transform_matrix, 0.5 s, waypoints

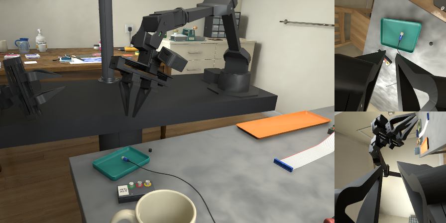R 257 -203 165, 36 90 24, 13 20 -97, 24. L 388 -63 123, 28 -34 -90, -22 89 -40, 17. Camera 900 -210 337, -85 38 -37, 40 92 4
right matrix: 0.925 0.131 0.357 0.257 -0.377 0.203 0.904 -0.203 0.046 -0.970 0.237 0.165; gripper: 0.024
left matrix: -0.934 -0.225 0.276 0.388 -0.313 0.888 -0.337 -0.063 -0.170 -0.401 -0.900 0.123; gripper: 0.017

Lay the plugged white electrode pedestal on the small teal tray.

done
